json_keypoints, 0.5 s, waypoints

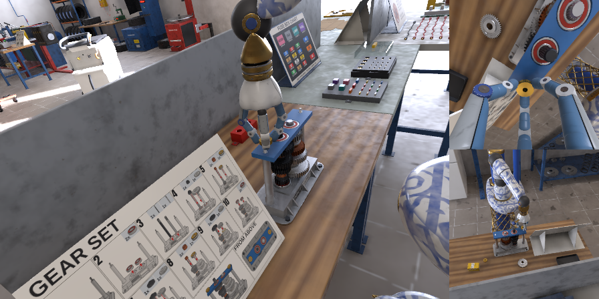R 504 86 226, 0 0 -100, -100 -3 0, 24, tips 0 -20 146, 20 11 146, -15 10 146. Base. Camera 231 540 555, 55 -63 -54, -81 -56 -17
{"arm": {"points": [503.7, 86.1, 346.4, 525.4, 86.5, 226.3, 481.7, 85.1, 226.4], "thumb": [0.0, -19.7, 146.1], "index": [19.6, 10.9, 146.3], "middle": [-14.6, 9.6, 145.9]}, "base": [0.0, 0.0, 0.000]}

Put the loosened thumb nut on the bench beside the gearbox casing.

{"arm": {"points": [474.8, 14.4, 373.2, 488.6, 10.4, 253.2, 461.1, 17.5, 253.2], "thumb": [-1.0, -5.0, 139.1], "index": [-0.7, 0.7, 135.8], "middle": [3.0, -0.9, 135.6]}, "base": [0.0, 0.1, 0.000]}
